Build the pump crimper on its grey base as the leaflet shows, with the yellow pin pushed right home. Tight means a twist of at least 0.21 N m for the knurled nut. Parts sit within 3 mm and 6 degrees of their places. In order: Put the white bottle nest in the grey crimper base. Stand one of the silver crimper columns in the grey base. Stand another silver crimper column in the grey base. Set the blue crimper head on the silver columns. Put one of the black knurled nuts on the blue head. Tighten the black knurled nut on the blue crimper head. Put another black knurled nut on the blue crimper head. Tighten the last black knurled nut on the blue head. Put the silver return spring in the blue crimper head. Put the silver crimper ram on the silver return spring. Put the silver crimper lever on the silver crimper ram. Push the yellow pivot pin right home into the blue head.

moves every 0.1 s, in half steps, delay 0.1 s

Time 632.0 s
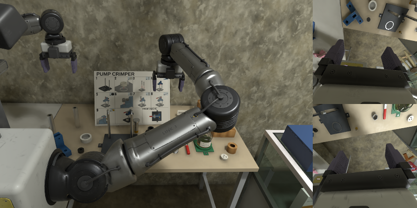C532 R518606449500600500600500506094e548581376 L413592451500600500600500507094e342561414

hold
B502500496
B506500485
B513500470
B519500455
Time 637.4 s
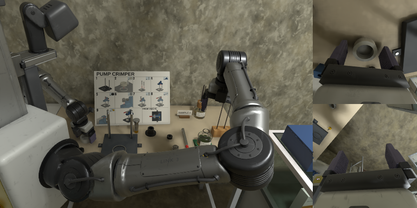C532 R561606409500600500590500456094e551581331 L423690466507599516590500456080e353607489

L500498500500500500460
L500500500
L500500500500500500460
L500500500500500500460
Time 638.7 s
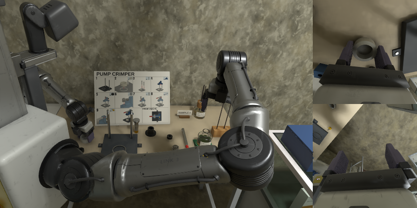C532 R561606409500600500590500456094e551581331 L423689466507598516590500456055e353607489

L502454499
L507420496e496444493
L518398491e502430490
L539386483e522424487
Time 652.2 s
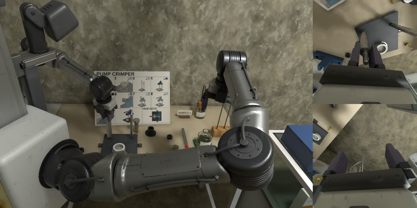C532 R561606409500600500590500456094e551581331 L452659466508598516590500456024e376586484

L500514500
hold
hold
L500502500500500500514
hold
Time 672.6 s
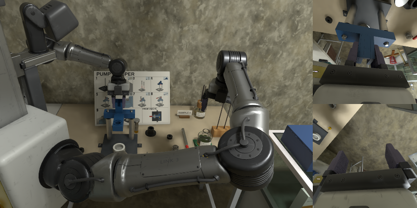C532 R561606409500600500590500456094e551581331 L466642466502596474600500506032e385581480

L500504500
hold
hold
L501502502500500500514
hold
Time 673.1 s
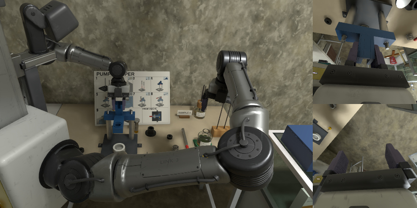C532 R561606409500600500590500456094e551581331 L466643466502596474600500506032e385582480

hold
hold
hold
hold
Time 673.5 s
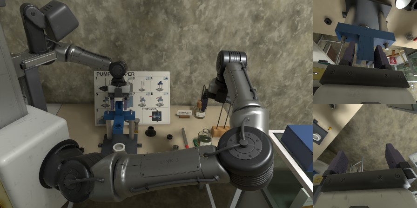C532 R561606409500600500590500456094e551581331 L466644467502596474600500506046e385582480

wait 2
L500480500
L499456498
L495426498
L483414493500502500507e478454486
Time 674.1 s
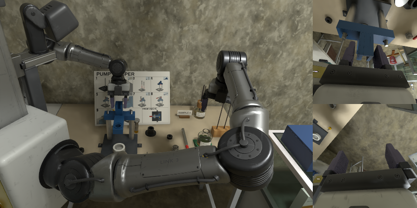C532 R561606409500600500590500456094e550581331 L466638466502596474600500506046e384578479

L452440475504510498500e454454492
L419484458510518497500
L401528449513522498500
L400550447511524499500
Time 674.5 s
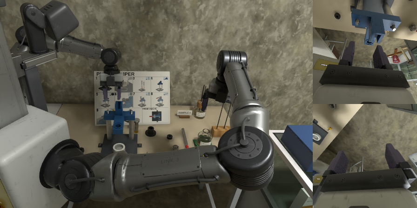C532 R561606409500600500590500456094e551581331 L454629460501598478600498498053e371571479

L405566449511524499500
L409574451511522499500e448506508
L416586457513524498500e463510507
L428596462513524498500e481522512
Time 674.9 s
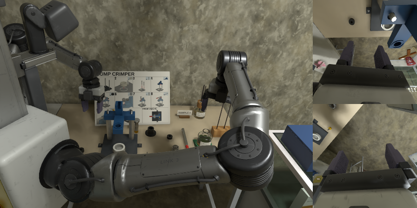C532 R561606409500600500590500456094e551581331 L435643450499599486598498481053e360573480

L443608470512524496500e501534515
L458614478510524497500
L473610486511522499500
L486598494511520499500
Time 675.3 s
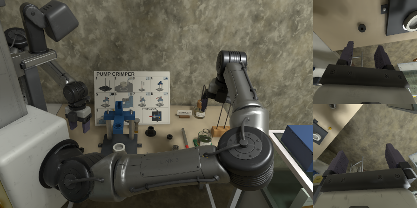C532 R561606409500600500590500456094e551581331 L424665444499600495593499464053e363582484

L496574497508514498500
L500550500504508498500
L501524502502504499500
L498508501
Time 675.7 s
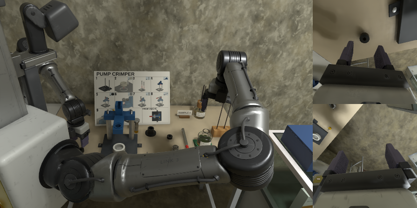C532 R561606409500600500590500456094e551581331 L423679444500600499590500456053e368589486

hold
hold
L501516502
L499534503
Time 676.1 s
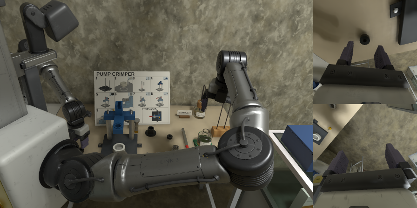C532 R561606409500600500590500456094e551581331 L422680444500600500590500456053e368590486

L499546503e514528506
L500544500e515532504
L500538500e509538505
L500528500e497534508
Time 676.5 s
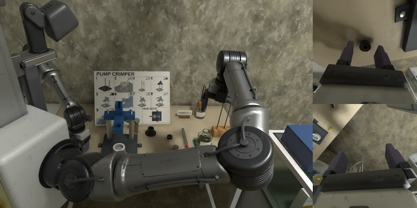C532 R561606409500600500590500456094e551581331 L422689444500600500590500456053e370597487

L500514500e499524503
L500506500
hold
L500498500500500500460
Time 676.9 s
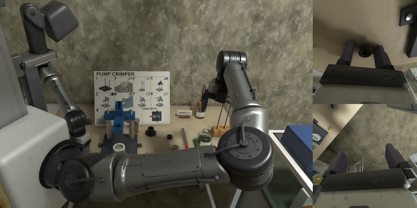C532 R561606409500600500590500456094e550581331 L422692444500600500590500456053e370600488

L500500500500500500460
L500500500500500500460
hold
hold
L500500500500500500460
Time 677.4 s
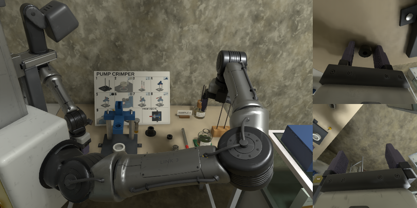C532 R561606409500600500590500456094e550581331 L422692444500600500590500456039e370600488

L500500500500500500465
hold
hold
hold
L500480500
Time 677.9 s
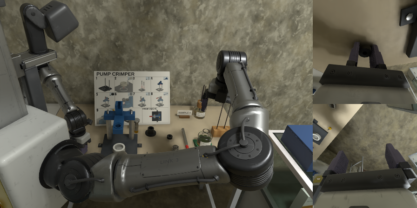C532 R561606409500600500590500456094e550581331 L422692444500600500590500456028e370600488

L500454500500502500500
L501422502500512500500
L504400503500522500500e476418483
L517384507500532500500
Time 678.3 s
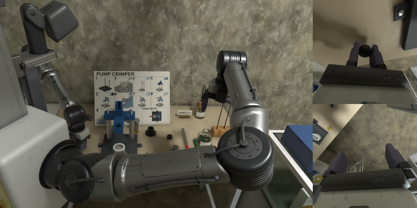C532 R561606409500600500590500456094e551581331 L422680444500600500587500451028e366589486

L534380514500536500500
L559388524500538500500
L576398532500538500500
L584404534500536500500
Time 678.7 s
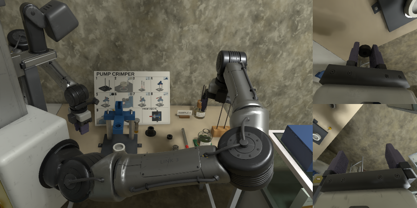C532 R561606409500600500590500456094e551581331 L431657448500600500572500430028e365576482

L587406535500536500500
L584406534500536500500e545476482
L585404536500538500500e550476480
L585406536500538500500
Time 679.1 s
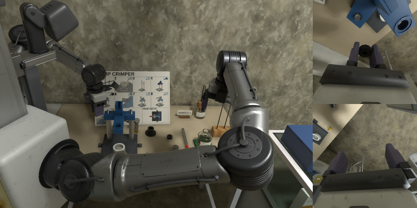C532 R561606409500600500590500456094e551581331 L448637455500600499552500414028e374571478

L588410537500540500500
L595424538502548499500
L598448541502554499500
L588508537502542499500e580532485
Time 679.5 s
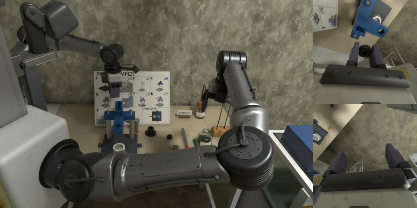C532 R561606409500600500590500456094e551581331 L467619463500600499522499402028e389571474

L568566529502524499500e564546495
L540604518e541554506
L518606509e521552512
L504586504e508540512
